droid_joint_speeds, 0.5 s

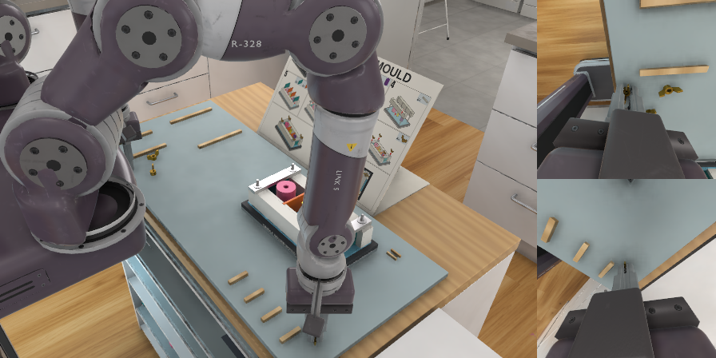R joints 30 42 38 103 -3 -3 -80, 308 -333 35, 0 0 -100, 80 -60 -1, 2. L joints 26 9 89 80 -11 2 60, 258 285 27, 0 1 -100, 97 -25 0, 13. Torso joints 818. Base. Camera -27 -658 687, 48 64 -61, 80 -60 0

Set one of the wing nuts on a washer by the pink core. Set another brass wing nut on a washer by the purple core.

[-0.05, -0.15, -0.02, 0.09, 0.02, 0.05, 0.00, 1.00, -0.08, -0.11, -0.16, 0.24, 0.10, 0.02, -0.02, 0.92, 0.000, 0.000, 0.000, 0.000]
